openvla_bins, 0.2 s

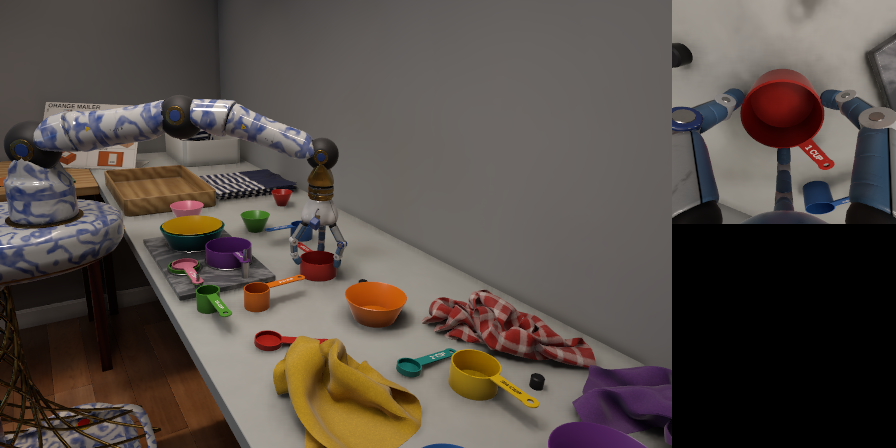R -43 78 1168, -5 94 33, -82 -23 53, 88, tips 0 -55 146, 44 25 147, -44 25 147. Base. Camera 503, 4 -94 -33

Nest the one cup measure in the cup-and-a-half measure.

128 128 128 128 128 128 129 128 130 128 120 123 127 136 123 127 128 128 128
